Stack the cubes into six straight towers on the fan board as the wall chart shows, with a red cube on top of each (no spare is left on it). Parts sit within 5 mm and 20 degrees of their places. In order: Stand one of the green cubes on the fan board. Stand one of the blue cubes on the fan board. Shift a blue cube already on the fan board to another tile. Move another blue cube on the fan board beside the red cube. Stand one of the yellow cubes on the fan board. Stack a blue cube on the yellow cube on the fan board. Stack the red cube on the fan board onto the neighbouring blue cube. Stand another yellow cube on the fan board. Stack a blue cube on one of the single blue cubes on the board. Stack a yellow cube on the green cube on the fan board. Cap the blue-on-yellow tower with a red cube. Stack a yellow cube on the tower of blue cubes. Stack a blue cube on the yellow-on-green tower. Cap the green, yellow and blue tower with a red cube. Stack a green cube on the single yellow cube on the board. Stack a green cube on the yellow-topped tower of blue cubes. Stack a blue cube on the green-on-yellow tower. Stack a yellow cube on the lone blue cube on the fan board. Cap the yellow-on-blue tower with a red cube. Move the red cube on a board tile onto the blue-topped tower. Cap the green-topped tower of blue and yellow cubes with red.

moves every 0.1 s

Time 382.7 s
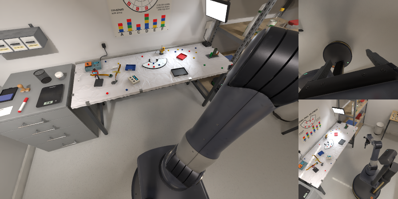C552 R599623341500600499598500520110e551527284 E489552

hold
E502491
E507470
E511449
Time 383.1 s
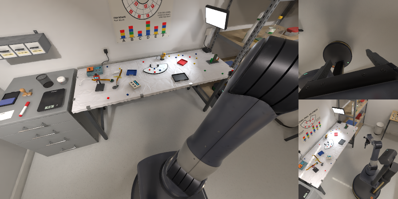C548 R601624338500600499598500518110e551528282 E490548

E513443
E510457
hold
hold
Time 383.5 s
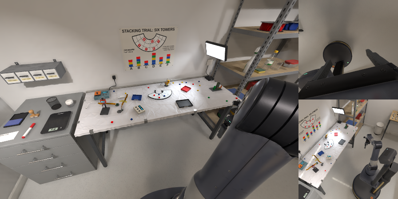C538 R606629332500600499599500514110e554533278 E492538

hold
hold
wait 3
B502498500
B507494501
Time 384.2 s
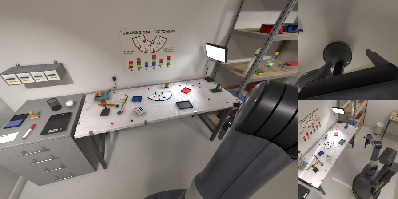C538 R606629332500600499599500514110e554533278 E492538

B512490501
B517486502
B522482502
B527478503
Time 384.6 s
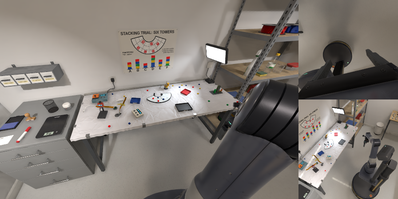C538 R606629332500600499599500514110e553533276 E492538

B530475503
B535470504
B539467504
B543464505
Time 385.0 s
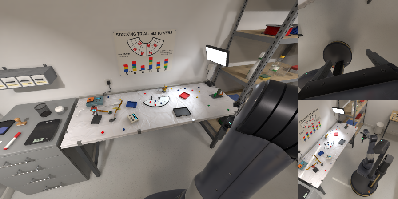C538 R606629332500600499599500514110e552533275 E492538

B546462505
R500500500 B549460505
B551458505
B552457506
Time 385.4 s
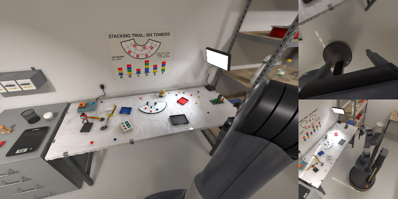C538 R606629332500600499599500514110e552533274 E492538

B555455506
B556454506
B556453506
B555454506
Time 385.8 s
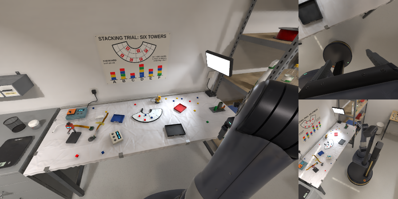C538 R606629332500600499599500514110e552533274 E492538

B555454506
B554455505
B553456505
B550459505
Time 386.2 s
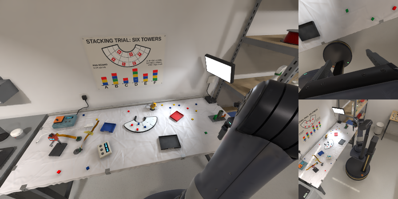C538 R606629332500600499599500514110e552533274 E492538

B549459506
B547461505
B543465504
B538469504
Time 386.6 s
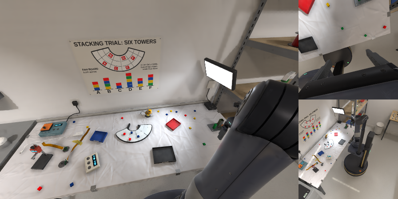C538 R606629331500600499599500514110e552533275 E492538

B534472504
B530474503
B526478503
B521482503
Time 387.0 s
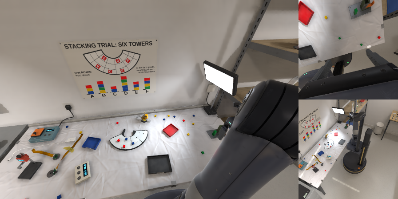C538 R606629332500600499599500514110e553533276 E492538

B517487502
B512491501
B506495500
hold
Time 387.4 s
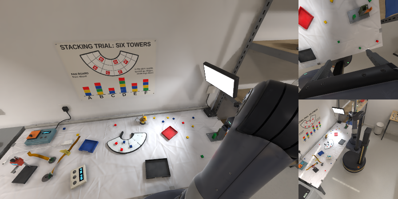C538 R606629331500600499599500514110e553533277 E492538

hold
hold
hold
R502504499500502500460
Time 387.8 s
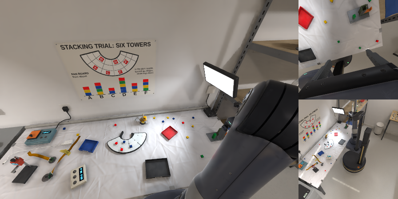C538 R606629332500600499599500514110e554533278 E492538

R504509497500505500460
R508517494500509500460
R511524491500513500460
R514531490500516500460
